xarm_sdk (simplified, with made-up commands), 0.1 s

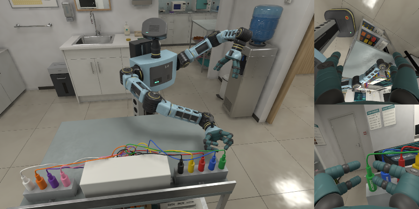R 749 -160 147, 85 -52 11, -49 -84 -22, 22, tips 19 -19 109, 19 19 109, -19 19 109, -19 -19 109. L 452 228 287, -1 -41 -91, 100 -3 0, 112, tips 19 66 131, 19 -66 131, -19 -66 131, -19 66 131. Base. Camera 991 -684 734, -66 49 -57, 60 80 -1
right.set_servo_cartesian([749.5, -160.4, 147.2, -64.8, -75.6, -146.3])
right.set_gripper_position(166)
right.move_thumb(18.6, -18.9, 109.1)
right.move_index(18.6, 19.1, 109.2)
right.move_middle(-18.6, 19.2, 109.2)
right.move_ring(-18.6, -19.4, 109.4)
left.set_servo_cartesian([451.9, 228.3, 287.4, -180.0, 24.0, 88.3])
left.set_gripper_position(850)
left.move_thumb(18.6, 66.1, 131.0)
left.move_index(18.6, -66.1, 131.0)
left.move_middle(-18.6, -66.1, 131.0)
left.move_ring(-18.6, 66.1, 131.0)
base.move(0.0, 0.0, 0.0)

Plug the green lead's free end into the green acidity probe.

right.set_servo_cartesian([744.8, -155.7, 149.5, -79.4, -54.0, -130.2])
right.set_gripper_position(165)
right.move_thumb(18.6, -19.2, 109.0)
right.move_index(18.6, 19.7, 109.3)
right.move_middle(-18.6, 19.5, 109.4)
right.move_ring(-18.6, -19.7, 109.6)
left.set_servo_cartesian([452.1, 228.4, 287.1, -180.0, 23.9, 88.3])
